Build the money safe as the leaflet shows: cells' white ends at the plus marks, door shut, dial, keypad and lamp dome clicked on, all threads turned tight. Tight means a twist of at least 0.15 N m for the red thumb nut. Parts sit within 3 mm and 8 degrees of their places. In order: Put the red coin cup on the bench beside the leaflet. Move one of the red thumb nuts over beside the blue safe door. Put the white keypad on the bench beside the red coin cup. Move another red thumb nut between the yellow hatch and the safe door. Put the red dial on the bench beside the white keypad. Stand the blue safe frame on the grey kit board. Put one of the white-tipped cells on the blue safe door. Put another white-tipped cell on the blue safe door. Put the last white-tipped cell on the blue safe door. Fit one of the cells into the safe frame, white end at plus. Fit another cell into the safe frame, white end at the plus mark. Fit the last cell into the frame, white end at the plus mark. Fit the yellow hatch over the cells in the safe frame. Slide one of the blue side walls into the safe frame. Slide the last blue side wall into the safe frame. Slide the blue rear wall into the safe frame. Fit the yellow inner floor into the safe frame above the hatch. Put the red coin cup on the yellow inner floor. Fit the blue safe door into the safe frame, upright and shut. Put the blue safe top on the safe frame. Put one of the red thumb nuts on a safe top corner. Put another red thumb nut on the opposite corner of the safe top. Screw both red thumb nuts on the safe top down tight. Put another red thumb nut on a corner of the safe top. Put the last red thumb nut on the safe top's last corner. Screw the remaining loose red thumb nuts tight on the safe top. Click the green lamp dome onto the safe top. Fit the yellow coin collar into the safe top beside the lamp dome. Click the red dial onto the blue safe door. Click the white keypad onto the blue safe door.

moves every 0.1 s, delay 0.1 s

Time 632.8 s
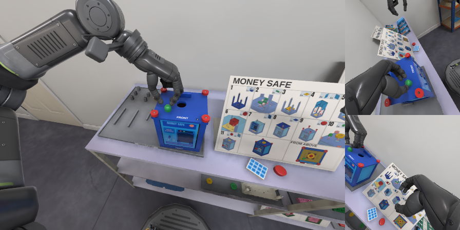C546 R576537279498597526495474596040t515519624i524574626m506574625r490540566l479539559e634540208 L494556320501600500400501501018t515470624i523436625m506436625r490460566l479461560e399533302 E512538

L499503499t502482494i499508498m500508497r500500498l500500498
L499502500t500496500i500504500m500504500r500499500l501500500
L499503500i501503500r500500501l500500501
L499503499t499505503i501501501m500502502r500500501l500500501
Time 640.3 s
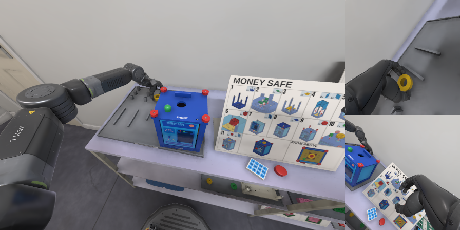C546 R576537279498597526495474596040t515519624i524574626m506574625r490540566l479539559e634539208 L474610394500600500439500421051t515486624i524421625m506420625r490460566l479461559e413553313 E512538

Lt500496500i500505500m500505500
Lt500496500i500505500m500505500
Lt500501500i500505500m500499500
Lt500498500i500501500m500501500
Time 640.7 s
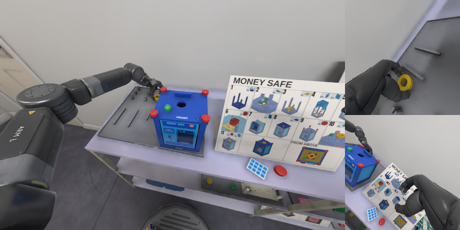C546 R576537279498597526495474596040t515519624i524574626m506574625r490540566l479539559e634539208 L474610394500600500439500421044t515484625i524426625m506425626r490460566l479461559e413553313 E512538

Lt500491499i499502500m500503499r500500499l500500499
Lt501485498i499504499m500507498r500500497l500500497
Lt501484497i499506499m500507498l501500497
Lt501485497i499508498m500509498r500500497
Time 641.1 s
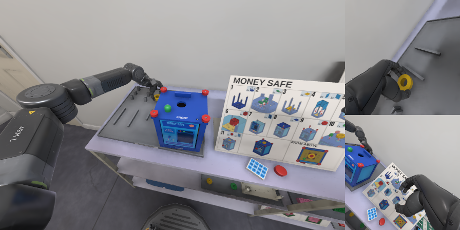C546 R576537279498597526495474596040t515519624i524574626m506574625r490540566l479539559e634539208 L474610394500600500439500421042t515483624i524426625m506425625r490460564l479461557e413553313 E512538

L499498500r500500497l501499498
L499495500l500500498
L500491499m500507498r500500497l500500498
L500481499r500500497l500500498e500488499
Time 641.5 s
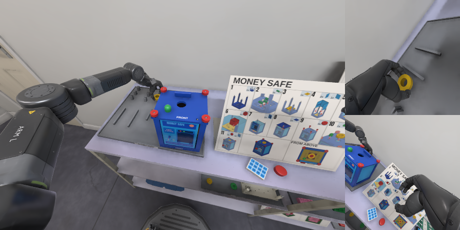C546 R576537279498597526495474596040t515519624i524574626m506574625r490540566l479539559e634539208 L474609394500600500439500421041t515483624i524427625m506426625r490460560l479461555e413552313 E512538

L499471499
L499467499r500499498l500499498
L499470499
L500479499
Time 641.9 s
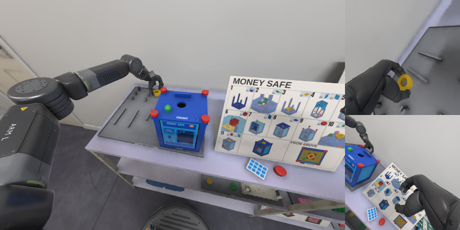C546 R576537279498597526495474596040t515519624i524574626m506574625r490540566l479539559e634540208 L474600394500600501439500421041t515483624i524427625m506426625r490460558l479460552e412548313 E512538

L500488500r499499499l500499499
L500495499
hold
Lr500499499
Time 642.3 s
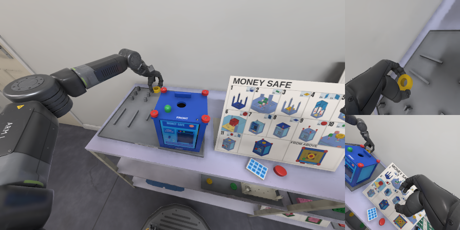C546 R576537279498597526495474596040t515519624i524574626m506574625r490540566l479539559e634540208 L474595394500600500439500421041t515483624i524427625m506426625r490459557l478459551e413546312 E512538

L499499499
hold
L505489494500502499500
L516470485500506497500
L526454477501510496500e498483497
